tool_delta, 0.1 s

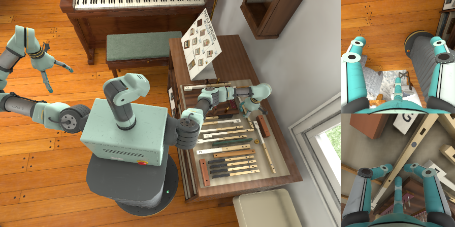R 532 1053 584, 0 100 -1, -98 0 -22, 30, tips 0 -23 146, 19 12 146, -20 12 146. L -540 782 611, 0 100 0, 84 0 54, 142, tips 0 82 147, 71 -41 147, -71 -41 147. Base. Camera 1082, 4 88 47, 100 -5 0

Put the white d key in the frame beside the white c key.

R500500503500499500501t500500500i500500499m500500500 L500500500 B500500500
